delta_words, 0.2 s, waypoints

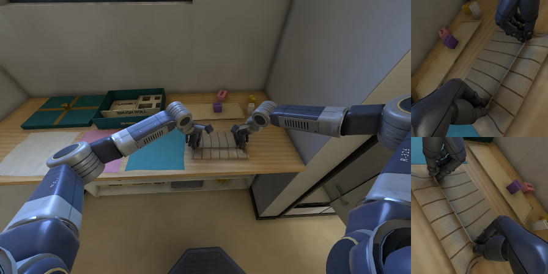R 158 555 445, 11 97 -22, -42 24 87, 0, tips 15 42 125, 20 52 126, 5 48 126, -13 47 122, -27 49 110. L -49 556 442, -9 97 -23, -38 -24 -89, 0, tips 16 -43 125, 22 -54 127, 4 -49 126, -13 -47 122, -28 -49 109. Base. Camera 1417, 0 74 67, 100 0 0

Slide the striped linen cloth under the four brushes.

R left 1 away 5 tipaway 0t500495499i501504500m499509500r500509500l500508500 L right 1 up 1 away 4 open 1t500507499i499495500m500491499r501491500l500491500 B500500500
